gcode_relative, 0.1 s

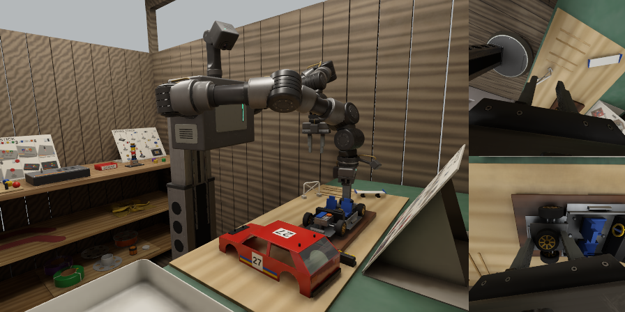R 578 33 911, -1 0 -100, 13 -99 0, 54. L 398 249 1046, 0 0 -100, 100 10 0, 38. Base. Camera 787 -906 1215, -58 80 -16, 82 58 -3

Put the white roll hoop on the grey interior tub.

T1 G91 G1 X0.1 Y0.0 Z1.7
T2 G91 G1 X0.1 Y-0.3 Z-0.4 A0.0 B0.0 C-0.3 S19.1
